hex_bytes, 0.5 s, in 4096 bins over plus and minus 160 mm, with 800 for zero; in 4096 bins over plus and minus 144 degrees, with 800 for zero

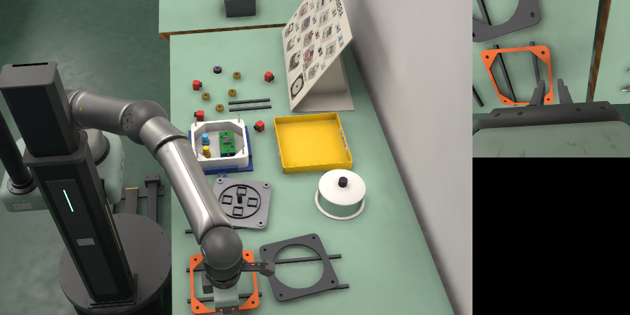R -51 1059 549, 0 100 3, 10 3 -99, 25. Base. Camera 1912, -2 74 68, 100 3 0

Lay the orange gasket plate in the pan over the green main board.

7E17E697D7EB801801C6E800800800
